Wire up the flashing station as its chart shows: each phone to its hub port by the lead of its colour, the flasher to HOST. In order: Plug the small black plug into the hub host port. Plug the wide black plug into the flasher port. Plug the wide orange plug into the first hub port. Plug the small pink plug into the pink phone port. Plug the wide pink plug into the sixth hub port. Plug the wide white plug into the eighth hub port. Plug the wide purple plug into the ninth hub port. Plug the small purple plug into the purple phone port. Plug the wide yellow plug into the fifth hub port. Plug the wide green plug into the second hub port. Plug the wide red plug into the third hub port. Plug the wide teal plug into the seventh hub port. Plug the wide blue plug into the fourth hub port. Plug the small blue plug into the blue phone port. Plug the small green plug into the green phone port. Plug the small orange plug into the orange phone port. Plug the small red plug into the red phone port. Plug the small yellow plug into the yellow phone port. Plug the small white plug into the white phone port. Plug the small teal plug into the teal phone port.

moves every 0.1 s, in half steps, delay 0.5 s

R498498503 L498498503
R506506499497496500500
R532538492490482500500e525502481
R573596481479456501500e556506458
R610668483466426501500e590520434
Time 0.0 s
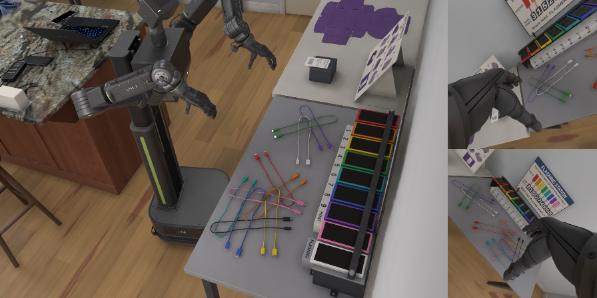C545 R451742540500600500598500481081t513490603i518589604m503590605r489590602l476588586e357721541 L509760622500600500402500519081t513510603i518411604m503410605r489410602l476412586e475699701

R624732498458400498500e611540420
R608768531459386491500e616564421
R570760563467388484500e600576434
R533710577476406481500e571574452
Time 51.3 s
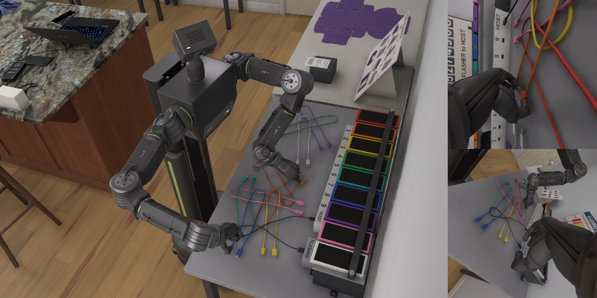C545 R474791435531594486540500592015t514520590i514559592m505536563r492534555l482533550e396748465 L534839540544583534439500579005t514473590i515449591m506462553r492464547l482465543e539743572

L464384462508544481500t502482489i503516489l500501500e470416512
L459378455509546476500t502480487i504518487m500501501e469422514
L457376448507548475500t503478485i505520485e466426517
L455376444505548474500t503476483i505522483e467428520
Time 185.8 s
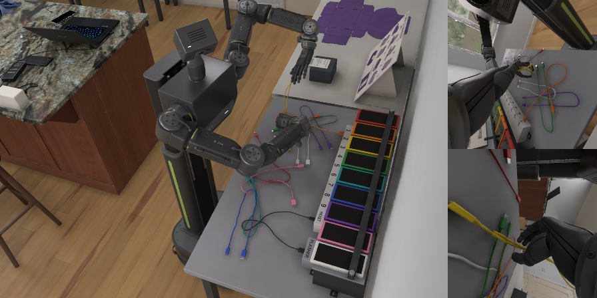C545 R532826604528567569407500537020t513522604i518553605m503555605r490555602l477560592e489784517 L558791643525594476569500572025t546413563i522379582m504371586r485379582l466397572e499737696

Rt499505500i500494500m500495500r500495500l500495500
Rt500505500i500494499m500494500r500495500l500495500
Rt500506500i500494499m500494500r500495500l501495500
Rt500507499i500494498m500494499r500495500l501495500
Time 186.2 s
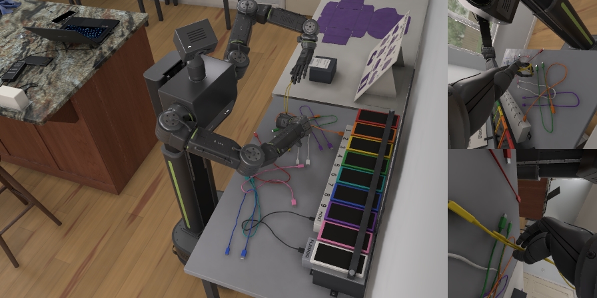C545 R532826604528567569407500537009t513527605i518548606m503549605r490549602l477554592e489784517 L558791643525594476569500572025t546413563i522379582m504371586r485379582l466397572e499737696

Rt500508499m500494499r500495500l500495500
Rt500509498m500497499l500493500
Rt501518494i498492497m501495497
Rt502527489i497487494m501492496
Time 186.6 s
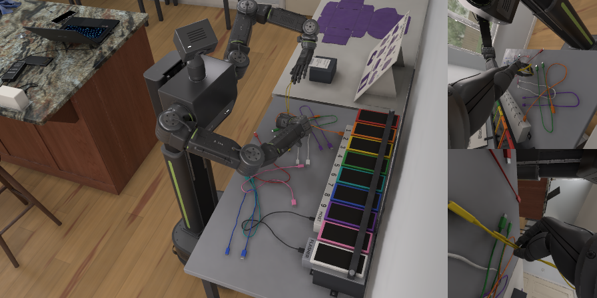C545 R532826604528567569407500537001t513529605i518543606m503544606r490543602l476548592e489784517 L558791643525594476569500572025t546413563i522379582m504371586r485379582l466397572e499737696

Rt503529487i497486493m501491495
hold
Ri496486493m502493496
hold
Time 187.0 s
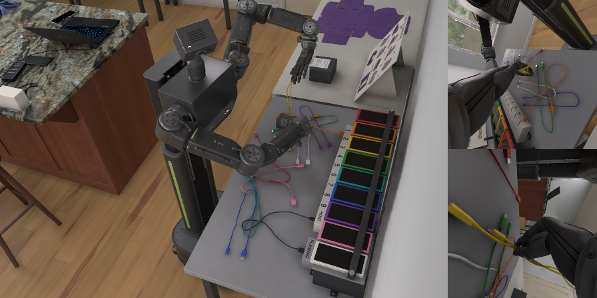C545 R532826604528567569407500537000t513530606i518541605m503541606r490539603l476541592e489784517 L558791643525594476569500572025t546413563i522379582m504371586r485379582l466397572e499737696

Rt502527488
hold
hold
hold
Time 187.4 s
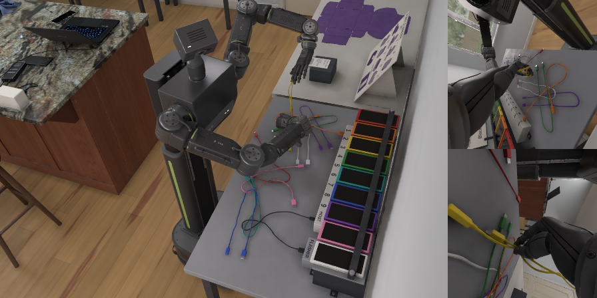C545 R532826604528567569407500537000t514532605i520541605m502539605r490538602l477539592e489784517 L558791643525594476569500572025t546413563i522379582m504371586r485379582l466397572e499737696

hold
hold
hold
hold
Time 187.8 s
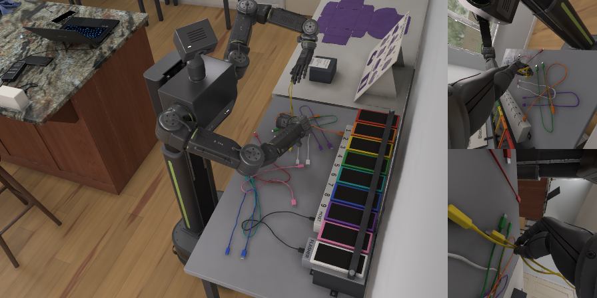C545 R532826604528567569407500537000t513532605i519542605m502539605r490538602l477539592e489784517 L558791643525594476569500572025t546413563i522379582m504371586r485379582l466397572e499737696

hold
hold
hold
hold
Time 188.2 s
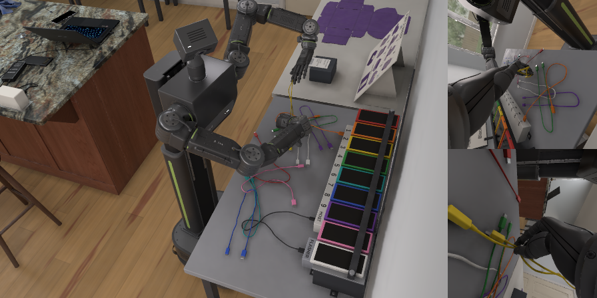C545 R532826604528567569407500537000t513532605i519542605m502539605r490538602l477539592e489784517 L558791643525594476569500572025t546413563i522379582m504371586r485379582l466397572e499737696

hold
L497494500
L499492504498500499500
L499488507
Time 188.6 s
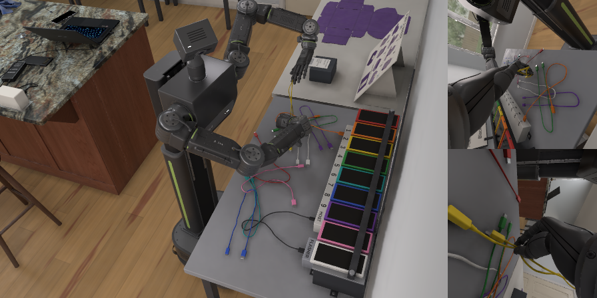C545 R532826604528567569407500537000t513532605i519542605m502539605r490538602l477539592e489784517 L558791643525594476569500572025t546413563i522379582m504371586r485379582l466397572e499737696

L501488508497500498500
L501486508497500498500
L501486508497500498500i500500499
L501484508497500498500i500499498e496490499
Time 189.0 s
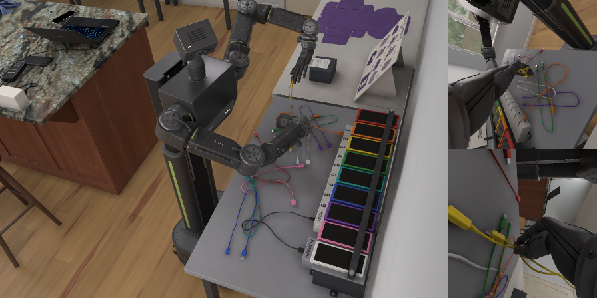C545 R532826604528567569407500537000t513532605i519542605m502539605r490538602l477539592e489784517 L558790643525594476569500572025t546413563i522379582m504371586r485379582l466397572e498737696

L500484510497500498500i500497496
L500484510i499496495
L500482510496502499500i499495494
L501480511i498494493
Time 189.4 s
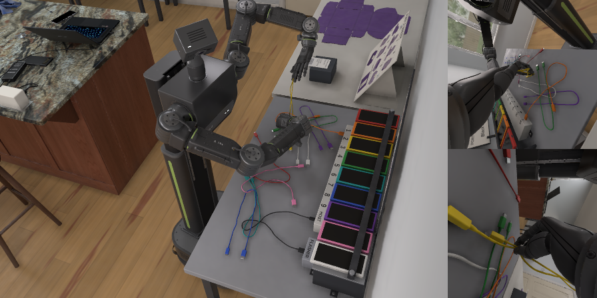C545 R532825604528567569407500537000t513532605i519542605m502539605r490539603l477539592e489784517 L559789644527593475569500572023t546413563i523382584m504371586r485379582l466397572e498738697

L501480511494502501500
L500480513494502501500i497494493
L500478513492502501500i497493492
Rt505525489 L502476514i497493491e504494498
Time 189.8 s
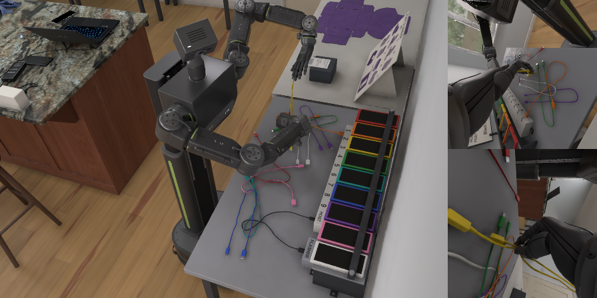C545 R532825604528566570407500537000t512533605i519541605m502539605r489540603l477539592e489784517 L559787645529592475569498573023t546413563i524383585m504371586r485379582l466397572e496736696

L502476514492502504500i496493491e505492497
R497500498500500500500r501494497 L495502496502500501500i496493491e506502499
Rm503490495 Li495492491
hold
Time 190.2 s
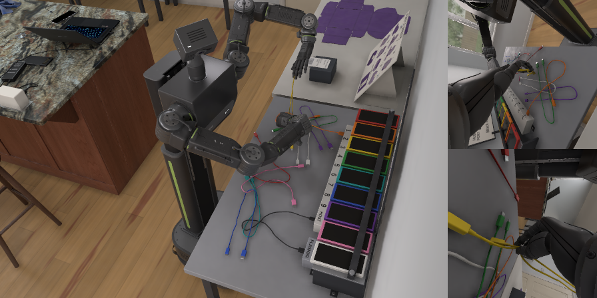C545 R532824604528566570407500537000t509535604i519541605m501541606r489541604l477539592e489783517 L560786647532591475568496573023t546413563i524382584m504371586r485379582l466397572e495736697

L496498499
Li501503504
Li503504506
R497498500 Li503505506
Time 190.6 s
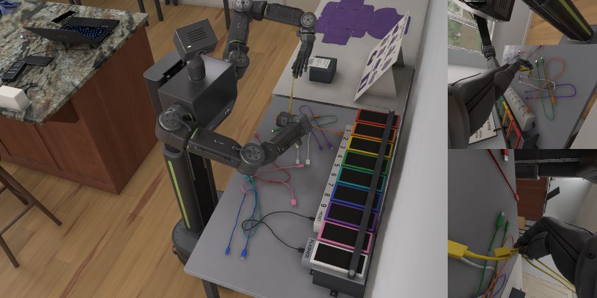C545 R532824604528566570407500537000t505537603i519538604m501542607r489540603l475539592e490783517 L560786647534591477568493573026t546413563i522377578m504371586r485379582l466397572e494735697

hold
R497498500
hold
hold
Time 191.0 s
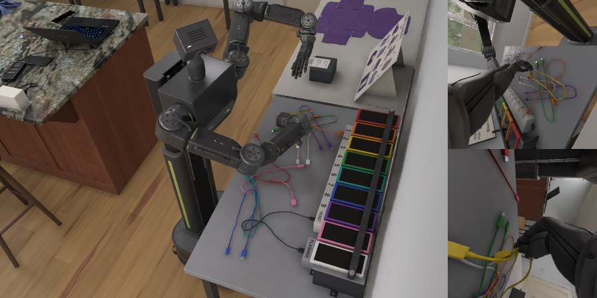C545 R532824604528566570407500537000t507539603i519538604m501542607r490537602l477539592e489784517 L560786647532591475568496573026t546413563i521377578m504371586r485379582l466397572e495736697

hold
hold
R492506491490502503500
R486512482478504508500
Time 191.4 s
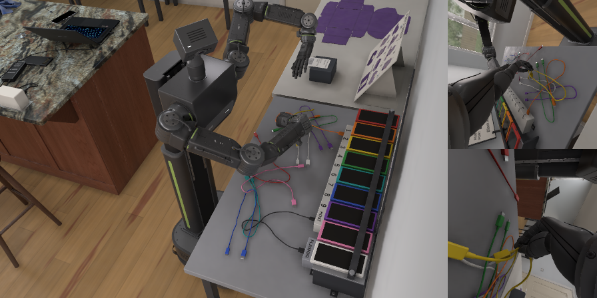C545 R532824604528566570407500537000t507539603i519538604m501542607r490537602l477539592e489784517 L560786647532591475568496573024t546413563i523380581m504371586r485379582l466397572e495736697

R479522471466508514500
R476526466458510518500e507482498
R476528466460510519500
R479522471465508516500
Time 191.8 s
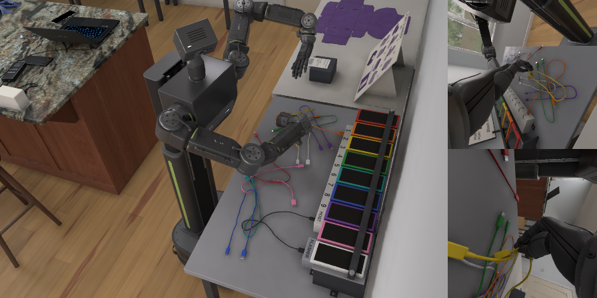C545 R532825604528567569407500537000t508539603i519538604m501542607r490536601l477539592e490783517 L560786647532591475568496573024t546413563i523380581m504371586r485379582l466397572e495736697

R485514480477504510500
hold
hold
hold
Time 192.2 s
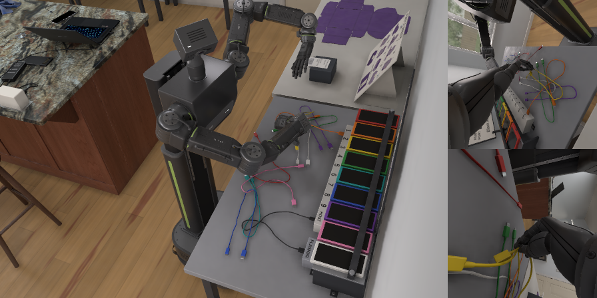C545 R529829599524582552409500541000t508539603i519538604m501542607r490536601l477539592e490780516 L560786647532591475568496573024t546413563i523380581m504371586r485379582l466397572e495736697

hold
hold
Rt507516492i498492496m503492495r500502500l499503501
Rt505498500i500507502m502506500r499511502l496512503
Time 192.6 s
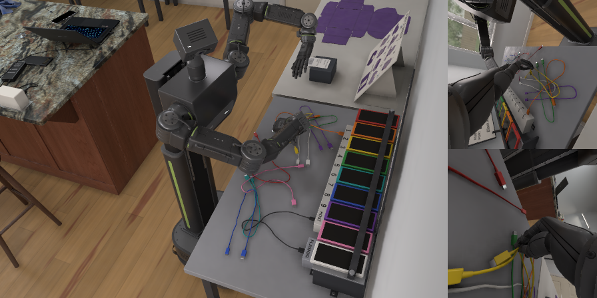C545 R527831596521588543410500543000t508539603i519538604m501542607r490536601l477539592e491779516 L560786647532591475568496573024t546413563i523380581m504371586r485379582l466397572e495736697

Rt504473502i499527503m501525500r498533503l498528502
Rt503463502i497538502m499530500r500536501l500532499
Rt504460501i497534499m501522499r500524499l503525496
Rt501480499i498517498m501514498r502510498
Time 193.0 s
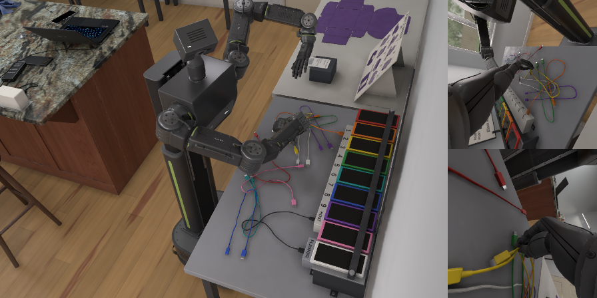C545 R527831596521588543410500543000t508539603i520538604m501542607r490537601l477540592e491779516 L560786647532591475568496573024t546413563i523380581m504371586r485379582l466397572e495736697

Rt500494499r501506499l502506498
hold
Ri500499500m500502499
hold
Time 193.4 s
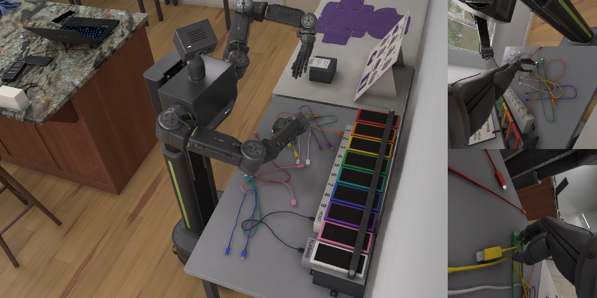C545 R527831596521588543410500543050t512508605i518572607m502570607r489571604l475572593e491779516 L560786647532591475568496573024t546413563i523380581m504371586r485379582l466397572e495736697

hold
hold
hold
hold
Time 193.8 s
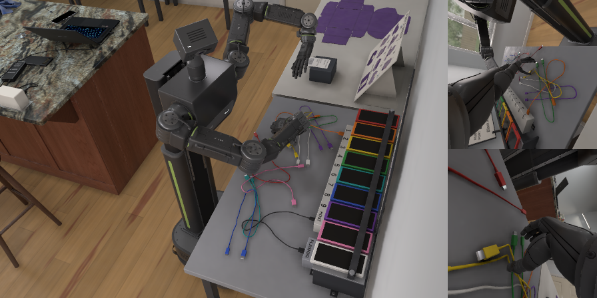C545 R527831596521588543410500543062t512502604i517576605m503576605r490577603l477578591e491779516 L560786647532591475568496573024t546413563i523380581m504371586r485379582l466397572e495736697

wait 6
R497490498500502500500
R495474496500506500500
R494454488497512500500
R493438479496520502500
R494432462493530505500
R499436440490544510500
R500446429489552511500e474472429
R501460434490546510500e473478438
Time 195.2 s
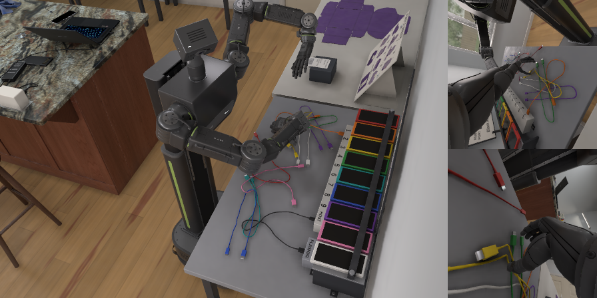C545 R527829596522588543411500545062t512502604i517576605m503577605r490577603l477578591e491777514 L560786647532591475568496573024t546413563i523380581m504371586r485379582l466397572e495736697

R499472453492534507500
hold
hold
hold
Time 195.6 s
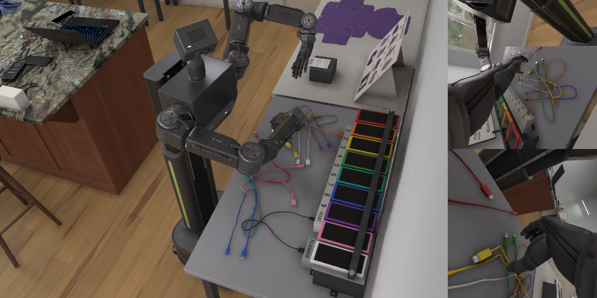C545 R527819589526590534421500561062t512502604i517576605m503577605r490577603l477578591e488771503 L560786647532591475568496573024t546413563i523380581m504371586r485379582l466397572e495736697

R498498499
hold
hold
Rt500499500i499502500m500496500r500499500
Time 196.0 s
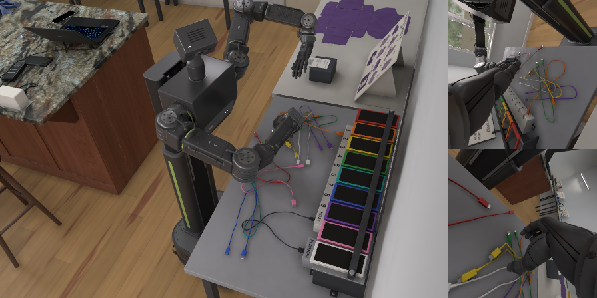C545 R527815581528593525434501575062t512502604i517576605m503577605r490577603l477578591e486769498 L560786647532591475568496573024t546413563i523380581m504371586r485379582l466397572e495736697

Rt500495500i498506500m500482494r500487498l500496501
Rt501491500i497510499m501468479r501467486l503474500
R496500499500502500500t500489499i496510498m502467465r502459465l506457484
Rm502478466r501472460l505461464
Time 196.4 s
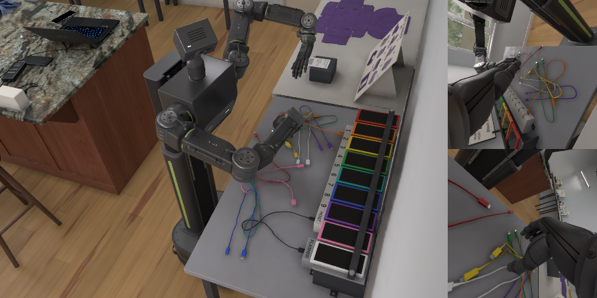C545 R528814581528593524434500575062t512502604i517576605m503577605r490577603l477578591e486769498 L560786647532591475568496573024t546413563i523380581m504371586r485379582l466397572e495736697

Rt500496499r501489468l503481461
hold
Ri500501500m500500496
Rl500501497
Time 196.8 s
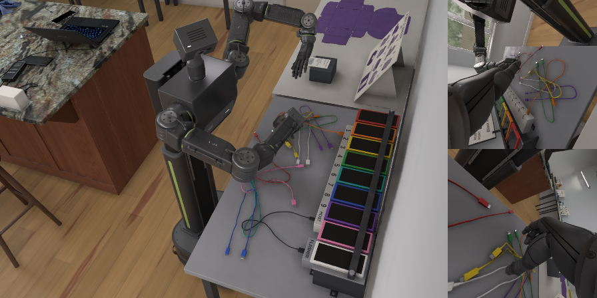C545 R528814581528593524434500575060t513493604i514586605m504545585r490544588l479551590e486769498 L560786647532591475568496573024t546413563i523380581m504371586r485379582l466397572e495736697

Rr500500499 Lt502501500i499501501m500500501
Lt515514508i497507508m499512510r500505505l500501501
Lt519538523i493518516m499557519r501535519l502515511
Lt503562536i492526519m501586494r504574507l509549513
